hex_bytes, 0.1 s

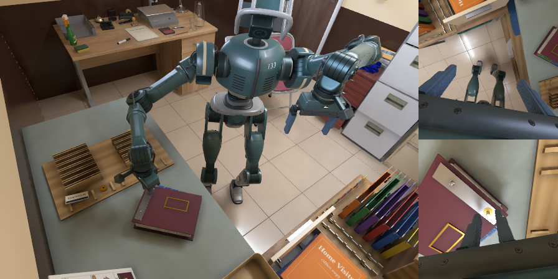R -173 797 474, 0 100 0, -71 0 70, 25. L 333 469 506, 0 100 0, -100 0 -4, 110. Base. Camera 889, 6 73 69, 100 -8 0

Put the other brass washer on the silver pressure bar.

76A8226F5874824791C57800800800800800800000800800800
